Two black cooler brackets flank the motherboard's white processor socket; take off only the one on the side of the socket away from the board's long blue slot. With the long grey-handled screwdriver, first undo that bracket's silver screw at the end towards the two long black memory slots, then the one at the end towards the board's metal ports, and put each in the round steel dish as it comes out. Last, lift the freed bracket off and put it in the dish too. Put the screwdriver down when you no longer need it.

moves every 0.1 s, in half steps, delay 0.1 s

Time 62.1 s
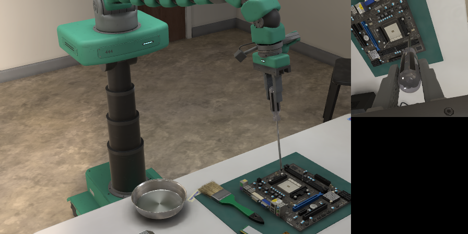C528 R562656561512598486469517593027e512590614

R497494503515618481500
R499496501514618480500
R499494501512618481500
R497494503514618483500
R499496501514618483500
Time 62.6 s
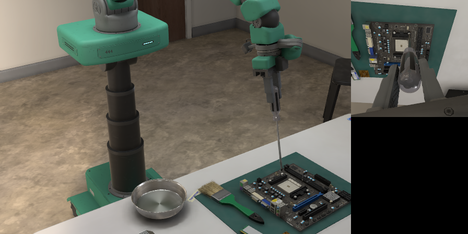C528 R562655561513598486571501570027e516582617

R499496501514618483500
R499496501514618483500
R500496500514618483500
R499496501514618483500
R497496503514618483500
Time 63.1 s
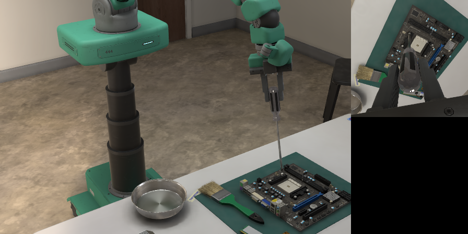C528 R562655561513598486593483468027e519584620

R499496501514616483500
R501496501512606484500
R500500503511590488500
R501494501508570489500
R499498501507552493500
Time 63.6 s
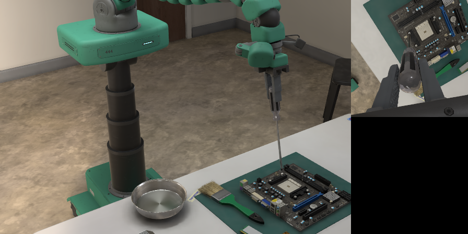C528 R563655562512598485524482405027e522591623

R496496501504530496500
R499498501
R499496501500502500500
hold
hold
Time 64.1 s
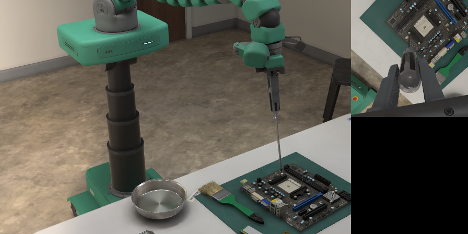C528 R562656562512598485505484401027e523593623

R499498501
R500500500
R501500499
R500500500
R501502501
